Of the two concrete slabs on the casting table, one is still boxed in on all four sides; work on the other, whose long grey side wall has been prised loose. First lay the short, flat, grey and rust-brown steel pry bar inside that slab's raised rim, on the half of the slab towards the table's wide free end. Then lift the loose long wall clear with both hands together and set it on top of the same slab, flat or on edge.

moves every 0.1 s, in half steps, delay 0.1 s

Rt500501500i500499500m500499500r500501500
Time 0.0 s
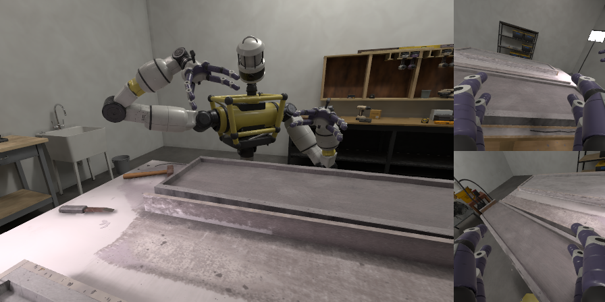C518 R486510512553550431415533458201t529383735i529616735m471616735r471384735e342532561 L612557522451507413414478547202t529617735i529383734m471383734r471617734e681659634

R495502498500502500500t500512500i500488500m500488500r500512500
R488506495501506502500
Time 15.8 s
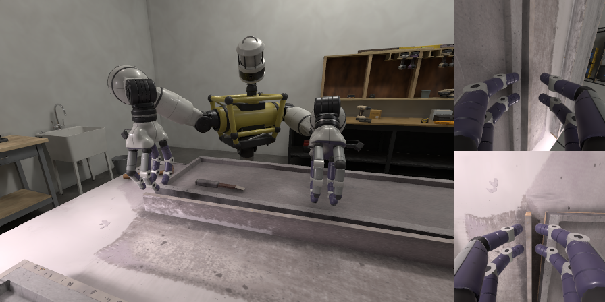C518 R427591443500600500532500595029t529472734i529527734m471527734r471473734e368496545 L577590408478574436476433430050t529538734i529462735m471462735r471538735e637575561

R497516499
R495528498
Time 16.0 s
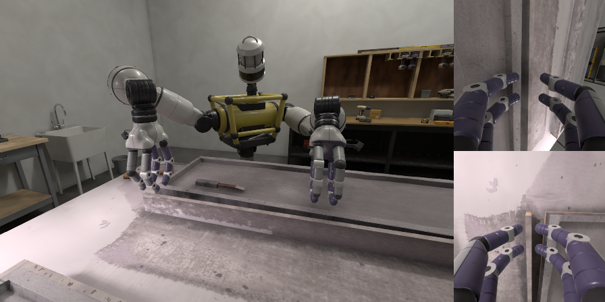C518 R427592443500600500532500595029t529472734i529527734m471527734r471473734e368497545 L577590408479574436476433430050t529538734i529462735m471462735r471538735e637575561

R493536499
R495542498
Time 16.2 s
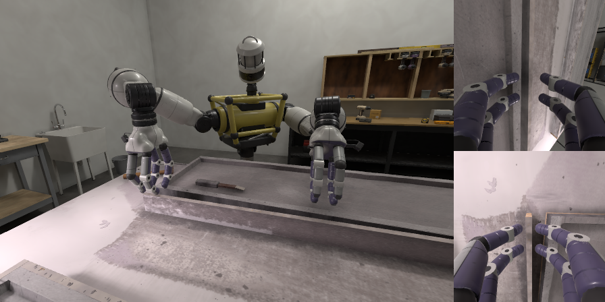C518 R426596443500600500532500595029t529472734i529527734m471527734r471473734e367498544 L577590408478574436476433430050t529538734i529462735m471462735r471538735e637575561

R495544498
R498538501
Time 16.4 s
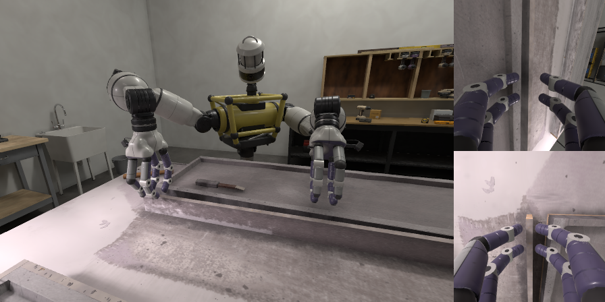C518 R426601443500600500532500595029t529472734i529527734m471527734r471473734e366500544 L577590408479574436476433430050t529538734i529462735m471462735r471538735e637575561

R498530501t500504500i500497500m500497500r500503500
R500518500t500505499i500492498m500492498r500508498e495512496
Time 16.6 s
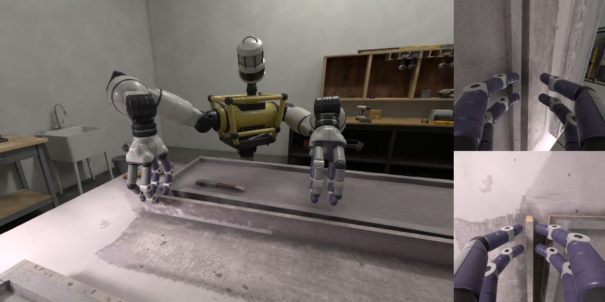C518 R426605443500600500532500595028t529473734i529527734m471527734r471473734e366501543 L577590408479574436476433430050t529538734i529462735m471462735r471538735e637575561

R500512500t500503500i500497500m500497500r500502500e496510497
R500508500t500507498i500490497m500490497r500510497e497506499
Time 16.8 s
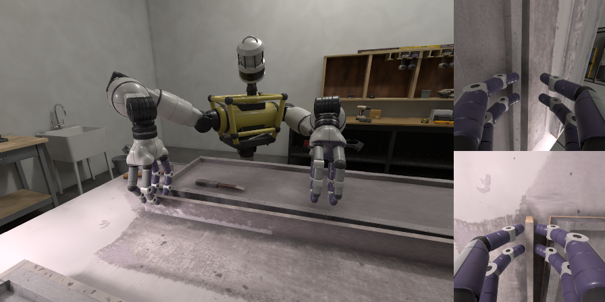C518 R426606443500600500532500595020t529476734i529522734m471522733r471478733e366502543 L577590408479574436476433430050t529538734i529462735m471462735r471538735e637575561

R500504500t500499501i500502501m500502501r500498501
Rt500498501
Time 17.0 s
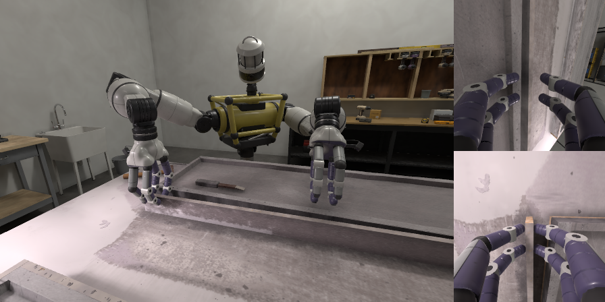C518 R426607443500600500532500595017t529479734i529521733m471521733r471479733e365503543 L577590408479574436476433430050t529538734i529462735m471462735r471538735e637575561

Ri500504501m500504501r500496501
Rt500505500i500497501m500497501r500503501
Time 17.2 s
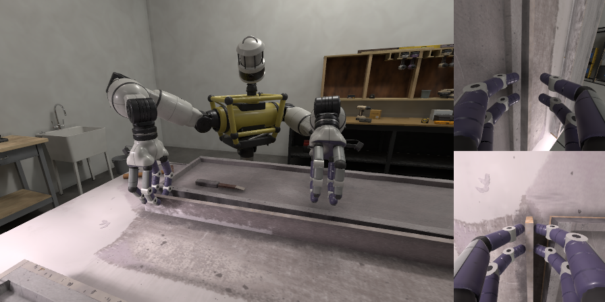C518 R426606443500600500532500595022t529476735i529524734m471524734r471476734e365503543 L577590408479574436476433430050t529538734i529462735m471462735r471538735e637575561

Rt500505500i500496500
Rt500505500i500495500m500495500r500505500
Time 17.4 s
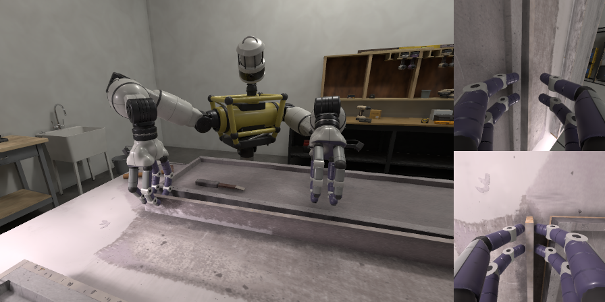C518 R426606443500600500532500595017t529480735i529522735m471522735r471479735e365503543 L577590408478574436476433430050t529538734i529462735m471462735r471538735e637575561

Rt500500499i500499500m500499500r500506500
Rt500506498i500491497m500491497r500508497
Rt500516493i500477490m500477490r500522490
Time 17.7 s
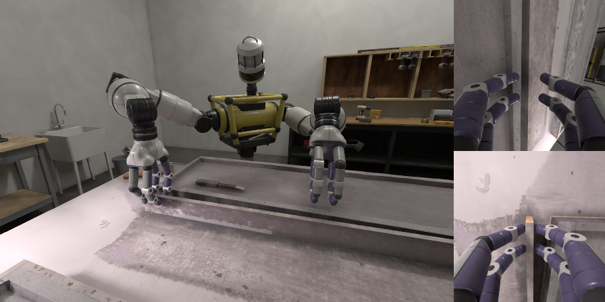C518 R426606443500600500532500595016t529480734i529522735m471521735r471480735e365503543 L577590408478574436476433430050t529538734i529462735m471462735r471538735e637575561

Rt500525489i500464482m500464482r500534482
Rt500526488i500461481m500461481r500537481
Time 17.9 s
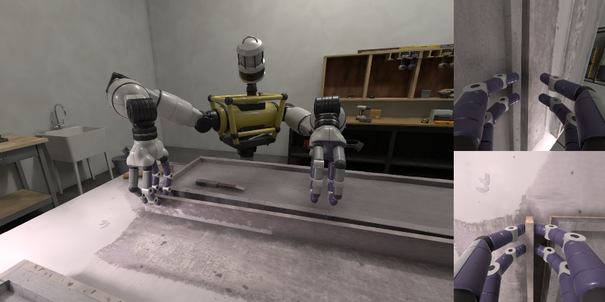C518 R426607443500600500532500595012t529482734i529520734m471520734r471482734e365503543 L577590408479574436476433430050t529538734i529462735m471462735r471538735e637575561

Ri500462481m500462481
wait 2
R498498496
R498496492 L501502497
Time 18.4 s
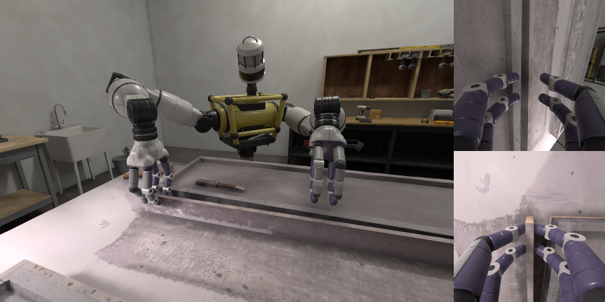C518 R426607443500600500532500595012t529482734i529520734m471520734r471482734e365503543 L577590408479574436476433430050t529538734i529462735m471462735r471538735e637575561

R494494485500500500500 L499502494501500502500
R492492477 L498502492502500504500
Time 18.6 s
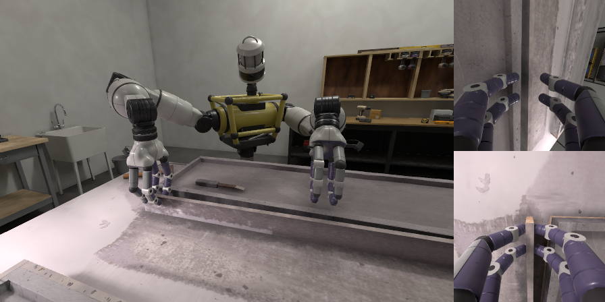C518 R426607443500600500532500595012t529483734i529521734m471520734r471483734e366503542 L577590408478574436476433430050t529538734i529462735m471462735r471538735e636574561

R490488473498500501500 L498502492502502504500
R492482477498498501500 L498506492502502504500
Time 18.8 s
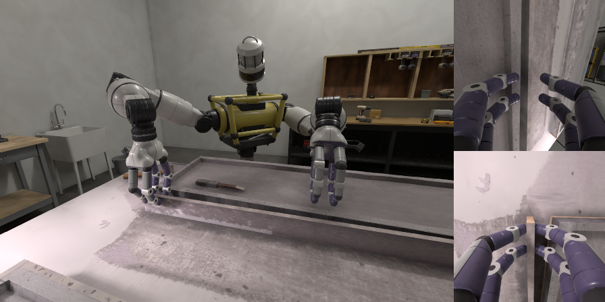C518 R425606441500600500532500595012t529483734i529521734m471521734r471483734e367502541 L577590407477574437477433429050t529538734i529462735m471462735r471538735e635573561

R499476494499500503500 L499504494
R504470503 L499500494499500503500
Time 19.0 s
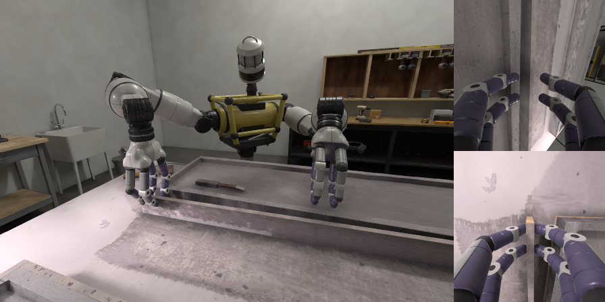C518 R424605439500600501531499595012t529484734i529521734m471521734r471483734e368501540 L576591406476575438477434429050t529538734i529462735m471462735r471538735e634572561

R506466511 L499498494500500504500
R510466519499502503500 L500502491
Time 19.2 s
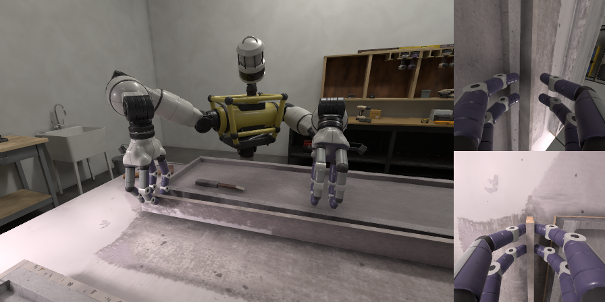C518 R425602439499600501531500595012t529483734i529521734m471521734r471483734e369500541 L576591405475574438478433429050t529538734i529462735m471462735r471538735e633572560

R513468534 L498502492499502503500
R519472544501504502500 L501500493499502503500e499490498
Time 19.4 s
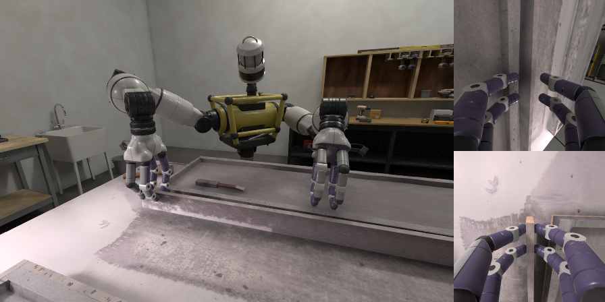C518 R426599442498600500532500595012t529483734i529521734m471521734r471483734e368498543 L576591404473574439479433428050t529538734i529462735m471462735r471538735e632571560

R516480543 L501500493502500504500e504484503
R515486537502504499500 L499502494e503482501
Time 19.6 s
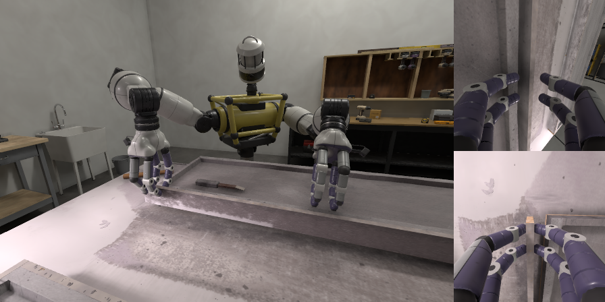C518 R428597447497600500533501594012t529483734i529521734m471521734r471483734e367497546 L576591403472574439479433429050t529538734i529462735m471462735r471538735e632569560

R511486528 L502504495501500502500
R507486517 L500496496499502503500
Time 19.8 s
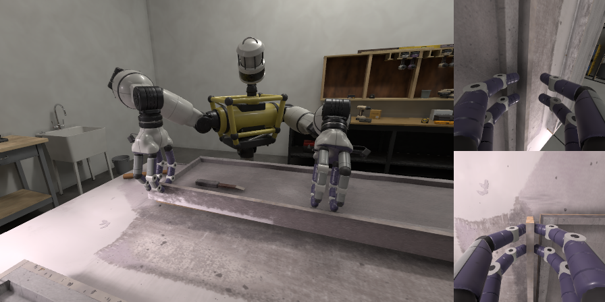C518 R429596451497600501535500594012t529483734i529521734m471521734r471483734e366496548 L575592402472574440480434428050t529538734i529462735m471462735r471538735e632567560

R505492509
R501496502
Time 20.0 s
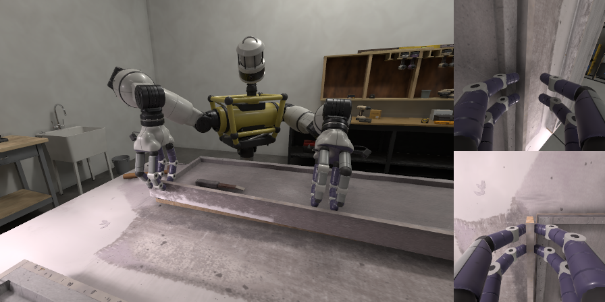C518 R430595452497600501535500594012t530483734i529521734m471521734r471483734e366496548 L576591402470574440480434428050t529538734i529462735m471462735r471538735e632567560

R500494500500500500500
hold
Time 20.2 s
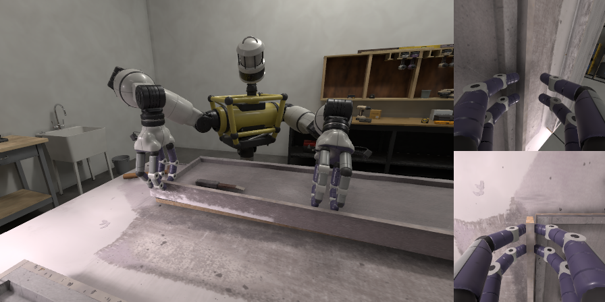C518 R430596452497600501535500594012t530483734i529521734m471521734r471483734e366496548 L576592402470574440480434428050t529538734i529462735m471462735r471538735e632567560

hold
hold
